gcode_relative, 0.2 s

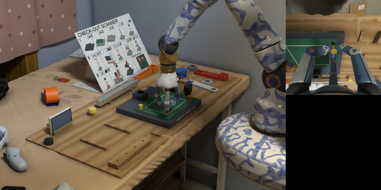R 481 -50 81, 0 0 -100, 54 84 0, 10, tips 0 -11 145, 11 7 145, -13 8 146. Base. Camera -241 1282 829, 48 -77 -42, -85 -53 -1

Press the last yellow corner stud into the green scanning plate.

G91 G1 X0.1 Y0.0 Z-2.0 A0.0 B0.0 C0.0 S22.1
